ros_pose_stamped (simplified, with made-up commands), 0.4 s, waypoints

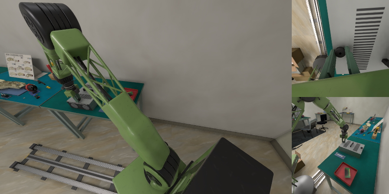R 852 212 91, 0 0 -100, 79 -61 0, 26. Camera 5 142 693, 57 -47 -67, -63 -78 0
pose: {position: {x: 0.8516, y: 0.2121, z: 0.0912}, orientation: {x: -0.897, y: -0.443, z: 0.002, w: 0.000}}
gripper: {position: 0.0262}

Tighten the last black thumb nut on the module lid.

pose: {position: {x: 0.8516, y: 0.2127, z: 0.0916}, orientation: {x: -0.941, y: -0.339, z: -0.002, w: 0.002}}
gripper: {position: 0.0412}
